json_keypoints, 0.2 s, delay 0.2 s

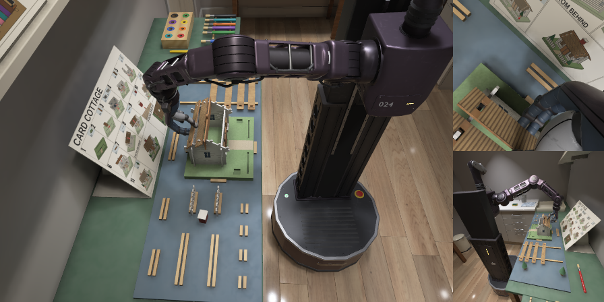R 90 -575 138, 5 74 -67, -5 -67 -74, 22, tips 12 22 104, 20 55 105, 6 56 106, -9 36 47, -18 35 43. Base. Camera 740 -430 877, -60 -4 -80, 0 100 -5
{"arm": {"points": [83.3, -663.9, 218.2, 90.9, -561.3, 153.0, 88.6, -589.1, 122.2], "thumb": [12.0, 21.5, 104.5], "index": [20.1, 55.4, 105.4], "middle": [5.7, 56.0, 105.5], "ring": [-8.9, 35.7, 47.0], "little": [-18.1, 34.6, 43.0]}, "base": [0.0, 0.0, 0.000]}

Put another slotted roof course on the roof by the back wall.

{"arm": {"points": [82.7, -665.5, 223.5, 90.3, -568.5, 151.9, 88.5, -586.6, 132.3], "thumb": [13.6, 33.1, 101.5], "index": [19.4, 49.6, 104.3], "middle": [5.9, 51.1, 104.1], "ring": [-9.1, 35.9, 46.6], "little": [-17.7, 34.6, 43.2]}, "base": [0.1, 0.2, 0.000]}
